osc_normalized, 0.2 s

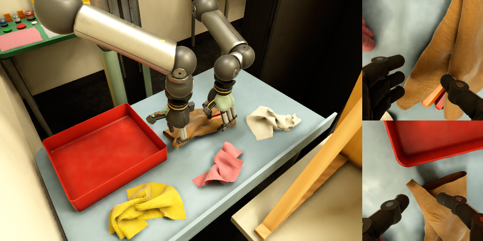R 504 -127 88, -14 0 -99, -98 14 13, 34, tips 0 -27 145, 23 101 130, 0 25 146, -23 101 130. L 522 46 65, -7 0 -100, -98 -18 7, 45, tips 0 32 145, 23 -31 146, 0 -30 147, -23 -30 147. Base. Camera 974 -440 714, -58 41 -70, 60 80 -2

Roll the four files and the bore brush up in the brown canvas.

[0.000, 0.000, 0.000, 0.000, 0.000, 0.000, 0.46, 0.000, 0.000, 0.000, 0.000, 0.000, 0.000, 0.000, 0.000, 0.000, 0.000, 0.000, 0.000, 0.001, 0.000, -0.062, 0.000, 0.000, 0.000, 0.28, 0.000, 0.000, 0.000, 0.000, 0.000, 0.000, 0.000, 0.000, 0.000, 0.000, 0.000, 0.000, 0.000, 0.000, 0.000]
